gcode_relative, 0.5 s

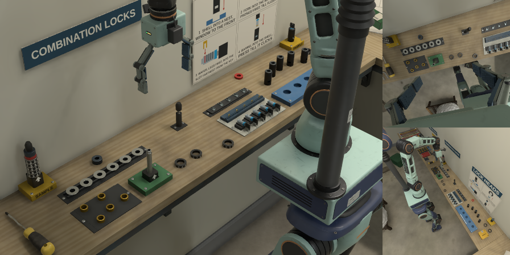R 385 196 289, 0 0 -100, 0 -100 0, 138. Base. Camera -614 1102 1154, 56 -56 -60, -71 -71 0

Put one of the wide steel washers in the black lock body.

G91 G1 X16.9 Y19.2 Z-14.9 A-0.3 B0.3 C8.4 S98.0
